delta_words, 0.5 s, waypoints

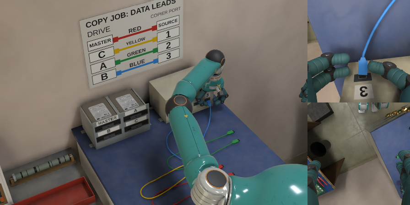R 517 966 1210, 0 100 0, -100 0 -4, 126, tips 0 -75 146, 12 74 147, -12 74 147. L 189 1254 1531, -3 100 7, -96 0 -29, 26, tips 0 22 130, 12 -21 131, -12 -20 131. Base. Camera 1290, -2 63 78, 100 4 0

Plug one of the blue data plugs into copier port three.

R right 0 L left 3 down 4 near 1 tipaway 8 tipleft 2 close 1t500500499i500500500m500500500 B500500500
